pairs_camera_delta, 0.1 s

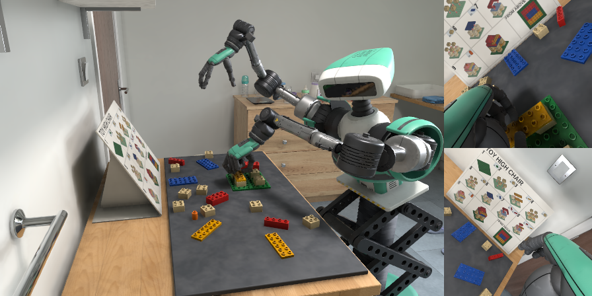R -12 -235 1297, 0 94 33, -94 12 -33, 96, tips 15 -12 123, 21 106 124, 4 106 125, -13 107 122, -28 104 102. L 56 91 1186, 1 95 32, 99 -6 13, 9, tips 17 -30 107, 18 -63 108, 7 -45 63, -10 -43 56, -22 -41 51. Base. Camera 513, -1 -95 -32

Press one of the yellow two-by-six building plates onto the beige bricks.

R: position x=+0 y=+0 z=+0 thumb thumb_x=+0 thumb_y=+0 thumb_z=+0 | L: position x=+4 y=-8 z=-21 rotation rx=+0.0 ry=-0.7 rz=-0.3 grip=+4 thumb thumb_x=+0 thumb_y=+2 thumb_z=+0 index index_x=+0 index_y=-2 index_z=+0 middle middle_x=+0 middle_y=+0 middle_z=+2 ring ring_x=+0 ring_y=+1 ring_z=+0 little little_x=+0 little_y=+0 little_z=+1 | base forward=+0 left=+0 turn_left=+0.0
